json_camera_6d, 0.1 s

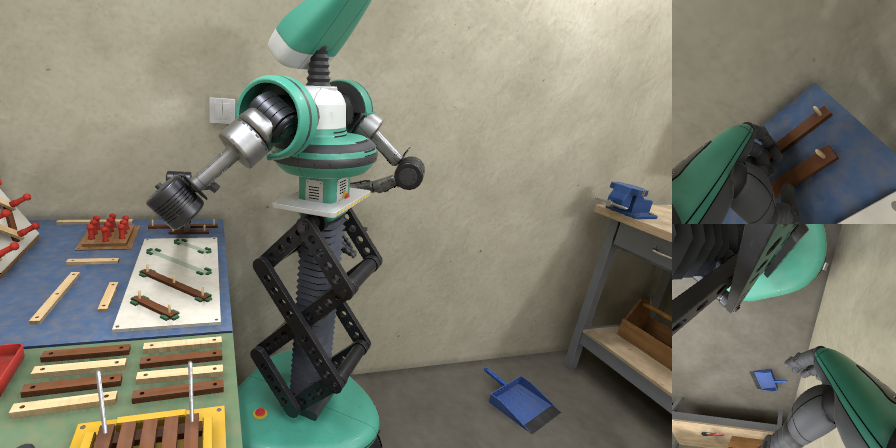R 81 66 1547, 90 42 -9, -34 82 46, 96, tips 15 -12 123, 21 106 124, 4 106 125, -13 107 122, -28 104 102. L -496 11 1428, -10 93 35, 25 37 -89, 18, tips 17 -24 107, 17 -70 108, 6 -44 74, -10 -40 66, -21 -39 60. Base. Camera 557, 9 -94 -34
{"right": {"position": [0.081, 0.066, 1.547], "rotation": [-0.270, 0.387, -0.882, -0.335, 0.820, 0.463], "gripper": 0.096, "thumb": [0.015, -0.012, 0.123], "index": [0.021, 0.106, 0.124], "middle": [0.004, 0.106, 0.125], "ring": [-0.013, 0.107, 0.122], "little": [-0.028, 0.104, 0.102]}, "left": {"position": [-0.496, 0.011, 1.428], "rotation": [0.962, 0.003, 0.272, 0.252, 0.368, -0.895], "gripper": 0.018, "thumb": [0.017, -0.024, 0.107], "index": [0.017, -0.070, 0.108], "middle": [0.006, -0.044, 0.074], "ring": [-0.010, -0.040, 0.066], "little": [-0.021, -0.039, 0.060]}, "base": [0.000, 0.000, 0.000]}

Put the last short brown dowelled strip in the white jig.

{"right": {"position": [0.081, 0.066, 1.547], "rotation": [-0.270, 0.387, -0.881, -0.335, 0.820, 0.463], "gripper": 0.096, "thumb": [0.015, -0.012, 0.123], "index": [0.021, 0.106, 0.124], "middle": [0.004, 0.106, 0.125], "ring": [-0.013, 0.107, 0.122], "little": [-0.028, 0.104, 0.102]}, "left": {"position": [-0.498, 0.028, 1.434], "rotation": [0.963, -0.001, 0.271, 0.251, 0.374, -0.893], "gripper": 0.018, "thumb": [0.017, -0.024, 0.106], "index": [0.017, -0.070, 0.108], "middle": [0.007, -0.044, 0.074], "ring": [-0.010, -0.040, 0.066], "little": [-0.021, -0.039, 0.060]}, "base": [0.000, 0.000, 0.000]}
